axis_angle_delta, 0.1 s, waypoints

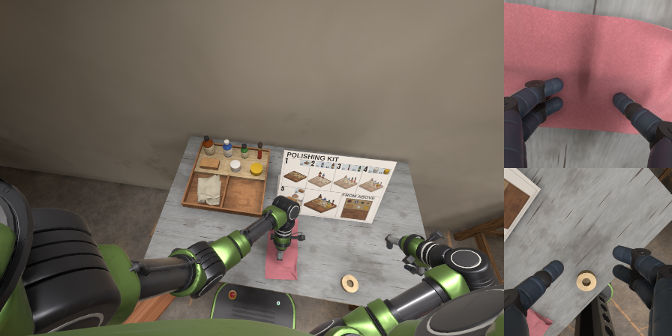R 316 -430 219, 11 -16 -98, -69 -73 4, 53, tips 0 -36 146, 12 35 147, -12 35 147. L 336 -63 18, 0 0 -100, -100 -7 0, 54, tips 0 36 145, 12 -35 147, -12 -35 146. Base. Camera 100 9 977, 52 8 -85, 16 -99 0

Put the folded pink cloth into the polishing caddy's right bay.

right position: 0.0 0.0 0.0; rotation: -0.32 0.88 0.35 0.4; thumb: 0.0 0.0 0.0; index: 0.0 0.0 0.0; middle: 0.0 0.0 0.0
left position: 0.0 0.0 0.0; rotation: 0.29 -0.93 -0.22 0.5; gripper: 5.2; thumb: 0.0 -0.2 0.0; index: 0.0 0.2 0.0; middle: 0.0 0.2 0.0
base: 0.0 0.0 0.0
